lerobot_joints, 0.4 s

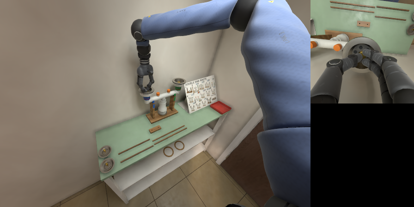R joints 120 19 -113 92 -77 27 48, 806 -37 333, 1 1 -100, -39 92 0, 0, tips 0 -11 176, 15 10 178, -15 10 178. Torso joints 726. Base. Head -8 38. Camera 143 -15 714, 78 -10 -62, -13 -99 0
{"j1.pos": 120.1, "j2.pos": 19.3, "j3.pos": -112.5, "j4.pos": 92.4, "j5.pos": -76.7, "j6.pos": 27.2, "j7.pos": 47.7, "grip.pos": 0, "thumb_x.pos": 0.0, "thumb_y.pos": -10.8, "thumb_z.pos": 176.1, "index_x.pos": 15.2, "index_y.pos": 9.8, "index_z.pos": 178.3, "middle_x.pos": -15.2, "middle_y.pos": 10.0, "middle_z.pos": 178.1, "t1.pos": 726.3, "forward.pos": 0.0, "left.pos": 0.0, "turn_left.pos": 0.0, "pan.pos": -7.7, "tilt.pos": 38.0}

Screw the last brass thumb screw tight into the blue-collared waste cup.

{"j1.pos": 116.8, "j2.pos": 20.2, "j3.pos": -107.6, "j4.pos": 91.8, "j5.pos": -81.1, "j6.pos": 24.2, "j7.pos": 92.7, "grip.pos": 0, "thumb_x.pos": 0.0, "thumb_y.pos": 0.1, "thumb_z.pos": 171.1, "index_x.pos": 15.2, "index_y.pos": 0.2, "index_z.pos": 174.3, "middle_x.pos": -15.2, "middle_y.pos": 1.1, "middle_z.pos": 174.2, "t1.pos": 727.8, "forward.pos": 0.0, "left.pos": 0.0, "turn_left.pos": 0.0, "pan.pos": -7.5, "tilt.pos": 38.0}
